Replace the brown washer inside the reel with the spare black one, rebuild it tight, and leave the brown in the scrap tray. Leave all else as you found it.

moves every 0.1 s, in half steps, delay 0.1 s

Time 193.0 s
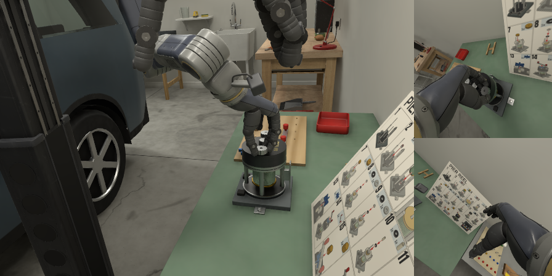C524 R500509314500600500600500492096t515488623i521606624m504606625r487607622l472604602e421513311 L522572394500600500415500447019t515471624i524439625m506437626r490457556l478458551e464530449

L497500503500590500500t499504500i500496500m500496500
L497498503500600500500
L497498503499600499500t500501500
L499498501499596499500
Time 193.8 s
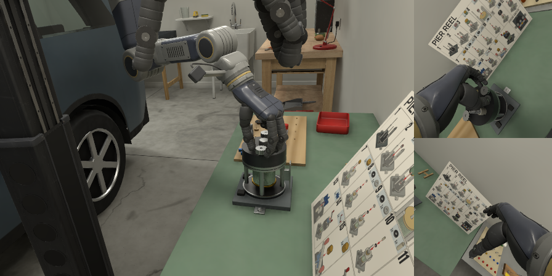C524 R500509314500600500600500492096t515488623i521606624m504606625r487607622l472604602e421513311 L522572394500600500429500570027t515474624i524433625m506432626r490458559l478459553e451536468

L497500503500596500500r500500504l500500503
L497500503500600500500r500500502l500500503e576480501
L499498501499602501500r500500502
L500498503499602501500
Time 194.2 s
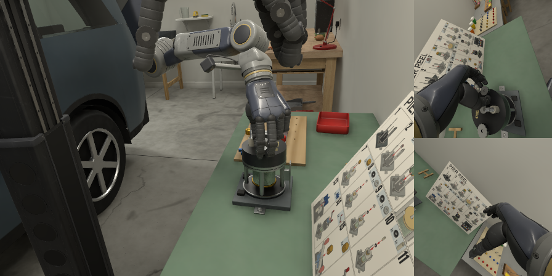C524 R500509314500600500600500492096t515488623i521606624m504606625r487607622l472604602e421513311 L522573394500600501494499600027t515474624i524432626m506432626r490459564l478461558e462533468

L497498503500604500500l500500501
L496498501500604500500r500501501
L497498503500602500500
L497498503500572500500
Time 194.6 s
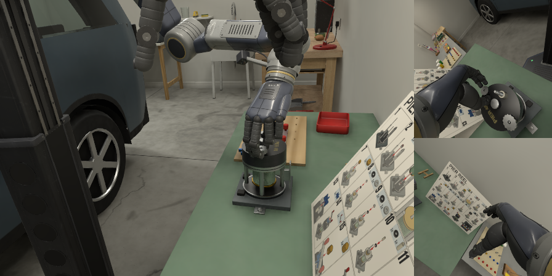C524 R500509314500600500600500492096t515488623i521606624m504606625r487607622l472604602e421513311 L522572394500600500565500576027t515474624i524432626m506432626r490459566l478461559e483523463

L497498503499530501500
hold
hold
hold
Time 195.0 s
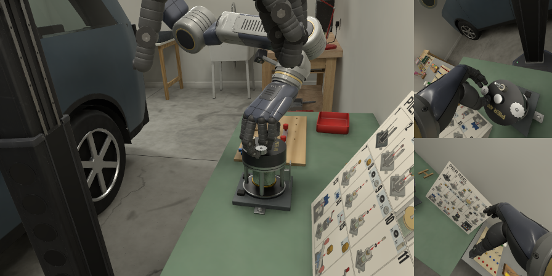C524 R500509314500600500600500492096t515488623i521606624m504606625r487607622l472604602e421513311 L522572394500600500581501559027t515474624i524432626m506432626r490460566l478461559e490516457

L499498501
Lt500495500i500506500m500506500
hold
Li500506500m500506500
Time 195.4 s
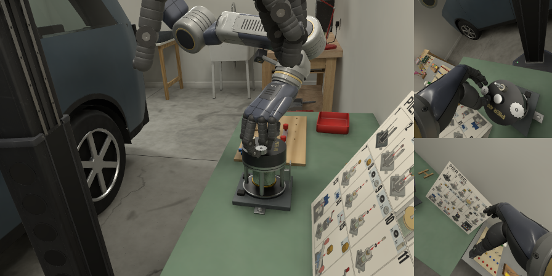C524 R500509314500600500600500492096t515488623i521606624m504606625r487607622l472604602e421513311 L522572394500600500580501559022t515472624i524435626m506435626r490460566l478461559e490516457

Lt500501500i500506500
Lt500497499i499502499m500503499
Lt500490497i499504498m500505497r500500498l501500499
Lt501485496i498505498m499507497r500500497l501500497
Lt501485496i499506498
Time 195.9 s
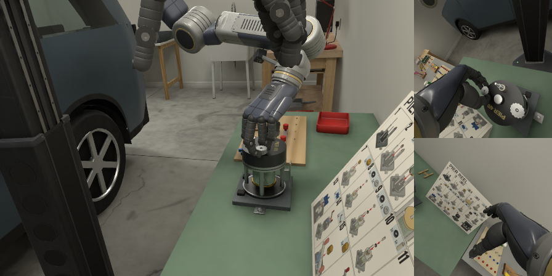C524 R500509314500600500600500492096t515488623i521606624m504606625r487607622l472604602e421513311 L522572394500600500580500559018t515471624i524439625m507438626r490460565l478461559e490516457

L499498501501488499500r500500497l501500497
L499498501501450499500i499507498m500507497r500500497l501499498
L497498503499414499500l501499498
L497498503499398499500r500500497l500500498
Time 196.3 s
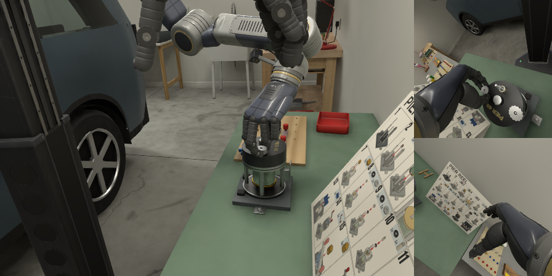C524 R500509314500600500600500492096t515488623i521606624m504606625r487607622l472604602e421513311 L522572394500600501570499572016t515470624i524439625m506438625r490460562l479461555e487520460

L499498501500396500500
L499500501500398500500r500499497l500500498
L499500501500398500500
L499498501500400500500
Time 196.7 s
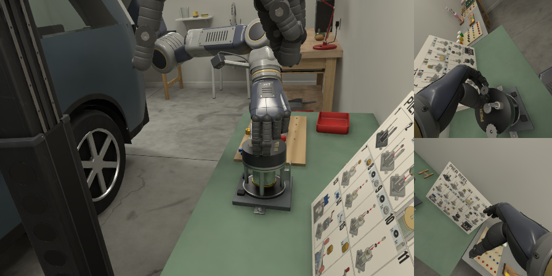C524 R500509314500600500600500492096t515488623i521606624m504606625r487607622l472604602e421513311 L522572394500600501500499600016t514469624i524439625m506438625r491460559l479460553e467532468

L499498501500402500500r499499499l500499499
L499498501499402499500e445510490
L499498501499402499500e457506477
L499500501500402500500t503486496r500499499l500499499e476502468
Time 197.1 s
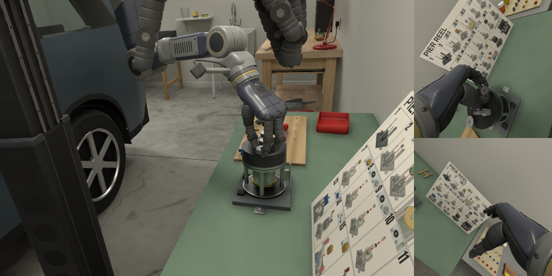C524 R500509314500600500600500492096t515488623i521606624m504606625r487607622l472604602e421513311 L522572394500600500432500574016t514470624i524439625m506438625r490459557l479459552e452536468

L499500501500400500500
L499500501500398500500
L499500501503398500500
L499500501503396500500e539478421
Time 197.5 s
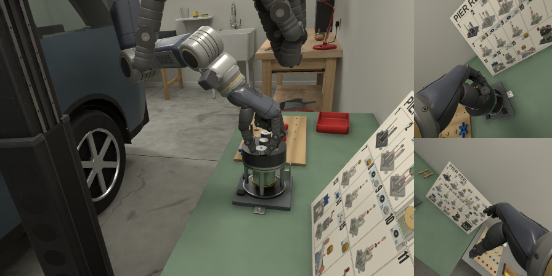C524 R500509314500600500600500492096t515488623i521606624m504606625r487607622l472604602e421513311 L522572394500600499400500509016t514469624i524439625m506438625r490458556l478458551e451535461

L500500503501400501500
L497498503501434501500
hold
hold
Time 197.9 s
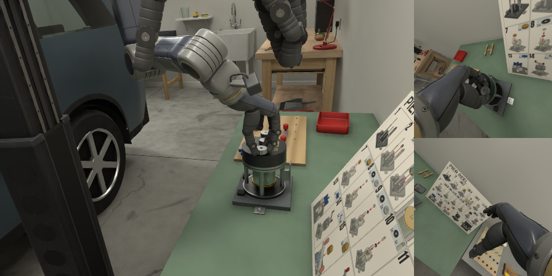C524 R500509313500600500600500492096t515488623i521606624m504606625r487607622l472604602e421513311 L522572394500600500417500445016t514469624i524439625m506438625r490458556l478458551e458531446

hold
L497498503500502500500t503489497i499506498m500505498r500499500
L499500501500510500500t501496499i499502499m500502499
L499500501500544500500t499501500i500499500m500499500r500501500
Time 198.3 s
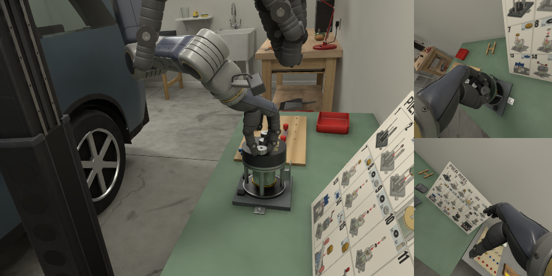C524 R500509314500600500600500492096t515488623i521606624m504606625r487607622l472604602e421513311 L522572394500600500416500445016t515470624i524439625m506438625r490458556l478458551e458531446

L499500501500582500500t499502500i500498500m500498500r500501500
L497500503500600500500t500503500i500497500m500497500
L498500504500602500500t500504500i500496500m500496500
L498498504500600500500
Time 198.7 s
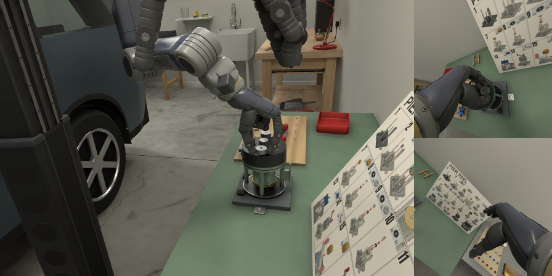C524 R500509314500600500600500492096t515488623i521606624m504606625r487607622l472604602e421513311 L522572394500600500400500493021t515472624i524437625m506436625r490458556l478458551e452535457

L499498501499598499500t500501500i500496500r500500501l500500501e488504538
L499498501499598499500r500500503l500501504e510500532
L500498503500598500500r500501504l500501503e531496523
L500500503500598500500r500501507l501502505
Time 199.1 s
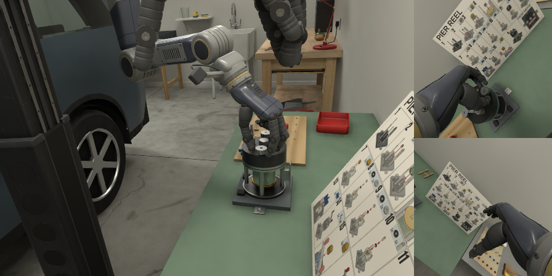C524 R500509314500600500600500492096t515488623i521606624m504606625r487607622l472604602e421513311 L522572394500600501422500563028t515475624i524432625m506432625r490458557l478459552e450536466

L498500504499598501500l500501503
L497500503499600501500r500501504l500500503
L500498503500602500500m501499500r500500502l500500502
L500498503500602500500r500500502
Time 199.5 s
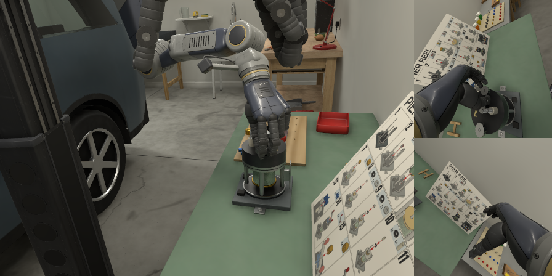C524 R500509314500600500600500492096t515488623i521606624m504606625r487607622l472604602e421513311 L522572394500600500494500600028t515475624i524431625m506432625r490460564l478460557e466532466

L497500503501602501500
L497500503501602501500l501500501
L497498503499602501500
L498496504499572501500
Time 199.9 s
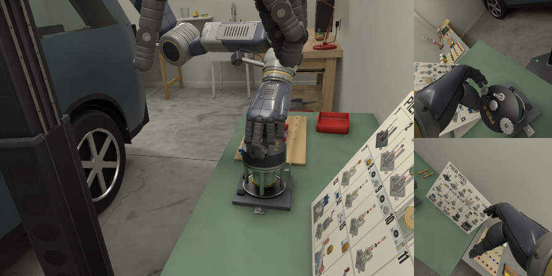C524 R500509314500600500600500492096t515488623i521606624m504606625r487607622l472604602e421513311 L522573394500600501557499582028t515474624i524431625m507431625r490460566l478460558e482523461

L498496504500530500500
hold
hold
hold
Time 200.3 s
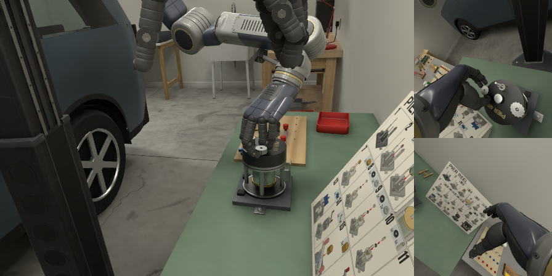C524 R500509314500600500600500492096t515488623i521606624m504606625r487607622l472604602e421513311 L522572394500600500581500559028t515474624i524431625m507431625r490460566l479460559e489517456

hold
L500500500
hold
hold
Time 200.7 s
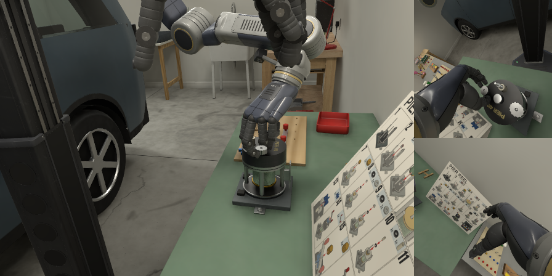C524 R500509314500600500600500492096t515488623i521606624m504606625r487607622l472604602e421513311 L522572394500600500580500559028t515474624i524431625m507431625r490460566l479460559e489517456

hold
Lt500499500i499502500m500502500
Lt500495500i499505500m500505500
Li500505500m500505500
Lt500496500i500505500m500506500
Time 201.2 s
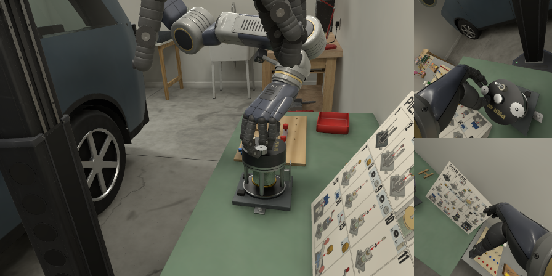C524 R500509314500600500600500492096t515488623i521606624m504606625r487607622l472604602e421513311 L522572394500600500580500559025t515473624i524433625m507433625r490460566l479460559e489517456

Lt500501500i500505500m500506500
Lt501500500i500501500m500501500
Lt501494499i499503499m499502499r500500499
Lt501487496i499505498m499504497r500500497l500500498
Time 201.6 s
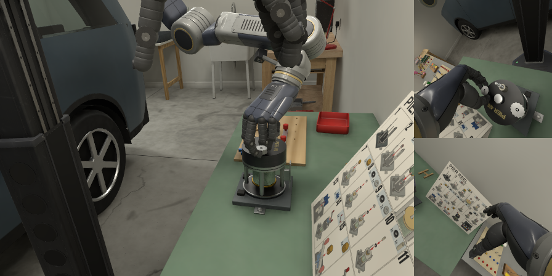C524 R500509314500600500600500492096t515488623i521606624m504606625r487607622l472604602e421513311 L522572394500600500580500559020t515472625i524437626m507438626r490460566l479460559e489517456

Lt501484496i499507498m499506497
L497498503499470499500t501486496r500500497l500500497
L497498503499428499500i499508497m500507497r500500497
L497498503500404500500m500506498l501499498
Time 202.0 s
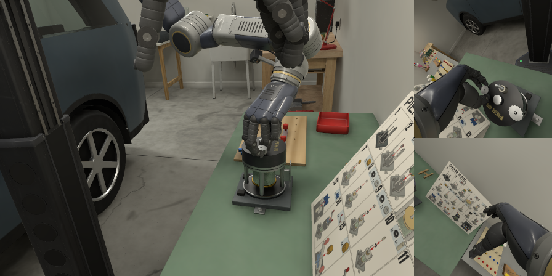C524 R500509314500600500600500492096t515488623i521606624m504606625r487607622l472604602e421513311 L523572394500600500570500572016t514469624i524437626m506438625r490460563l479460556e487519458

L497498503500398500500r500500497l501499498
L497498503500396500500
L499498501500396500500t503487496r500500497l500500498
L499498501500398500500
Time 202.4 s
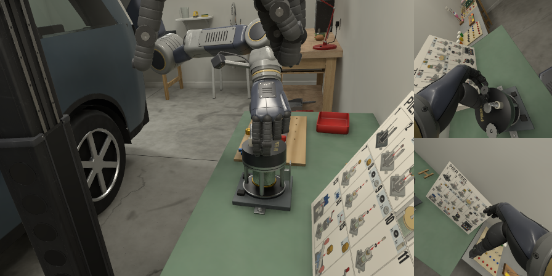C524 R500509314500600500600500492096t515488623i521606624m504606625r487607622l472604602e421513311 L522572394500600501500499600016t513469624i524437625m506438625r491460560l479459554e468531466

L497498500499402499500r499499497l500500498
L497498500499402499500
L497498500500402500500e455508486
L499498501500402500500t503486496r500499499l500499499e469504472
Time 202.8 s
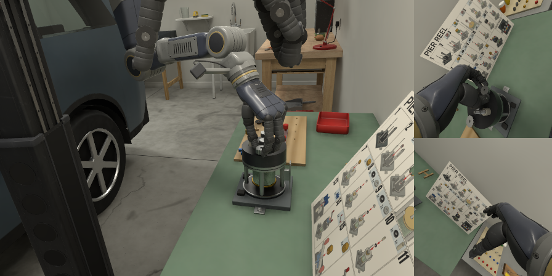C524 R500509314500600500600500492096t515488623i521606624m504606625r487607622l472604602e421513311 L522572394500600500432500573016t514469624i524437625m506439625r490459557l479459552e452535468

L499498501500402500500e488498465
L497498500500400500500
L499498499500398500500r500498499
L500498500501398499500
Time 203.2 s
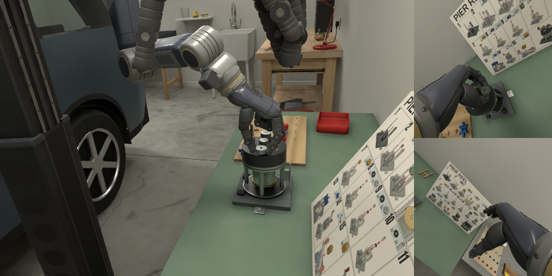C524 R500509314500600500600500492096t515488623i521606624m504606625r487607622l472604602e421513311 L522572394500600499400500508016t514469624i524437625m506439625r490458556l478458551e449535461

L500498500503396500500
L500496500501416501500
L499496501500456500500
hold
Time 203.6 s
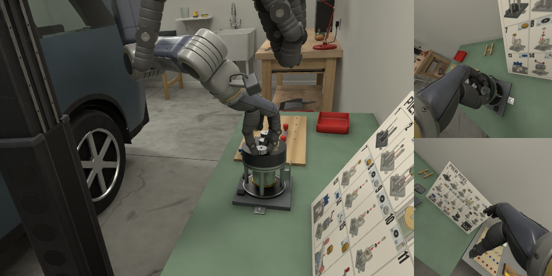C524 R500509314500600500600500492096t515488623i521606624m504606625r487607622l472604602e421513311 L522572394500600500416500446016t514470624i524438625m506439625r490457556l478458551e456531447

hold
L499498501501500501500
hold
hold
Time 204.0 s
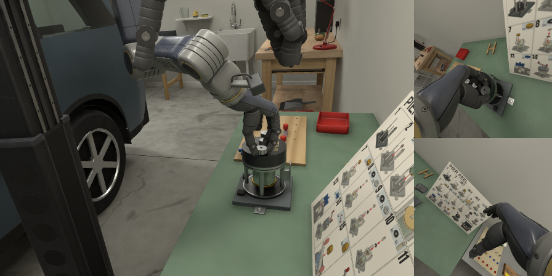C524 R500509314500600500600500492096t515488623i521606624m504606625r487607622l472604602e421513311 L522572394500600500417500444016t514470624i524438625m506439625r490457556l478458551e457530446

L500498500500502500500t502492498i499504499m500503499
L500498503500512500500t500499500i500501500m500501500
L500498503500546500500t500501500i500499500m500499500
L499498501499582501500t500502500i500497500m500497500
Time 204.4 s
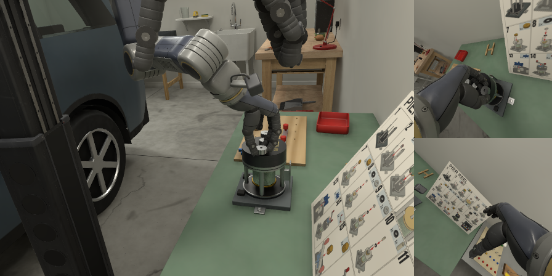C524 R500509314500600500600500492096t515488623i521606624m504606625r487607622l472604602e421513311 L522572394500600500413500451018t514471624i524437625m506439625r490457556l478458551e457531446

L497500503499598501500t500503500i500496500m500496500
L497500503500602500500m500496500
L497498503500600497500
L499498501499598499500m500497500r500501502l500501501
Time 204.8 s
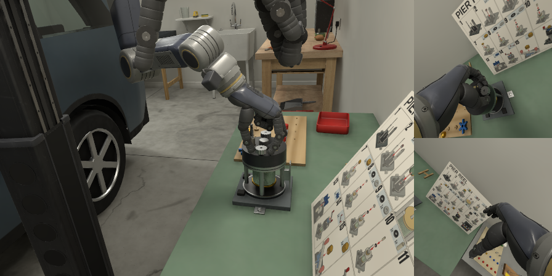C524 R500509314500600500600500492096t515488623i521606624m504606625r487607622l472604602e421513311 L522572394499600500402499522025t514474624i524433625m506434625r490457556l478458551e450535460

L499500501500598500500t501501500i500499500r500502506l501502505e509502527
L499500501500598500500r500502504l500501504e534498526
L498500504500598500500t501500500i500499500r500503504l500501503
L498500504499598501500r500502504l500500502
